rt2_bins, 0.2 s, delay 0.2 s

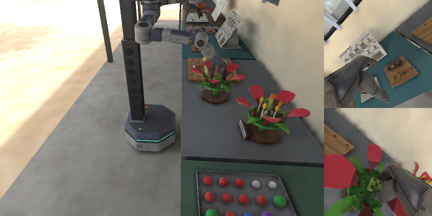R 490 -514 980, 0 0 -100, 100 0 0, 22, tips 15 20 124, 16 70 126, 7 45 63, -10 43 56, -22 42 51. L 370 370 1112, -1 0 -100, -100 0 1, 96, tips 15 12 123, 21 -106 124, 4 -106 125, -13 -107 122, -28 -104 102. Base. Camera 272 -1591 1519, -8 81 -58, 100 9 -2

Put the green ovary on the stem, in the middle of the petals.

0 128 127 125 128 128 128 235 128 128 128 128 128 128 128 128 128 128 128 128 128 128 128 128 128 128 128 128 128 0 128 128 128 128 128 128 128 128 128 128 128 128 128 128 128 128 128 128
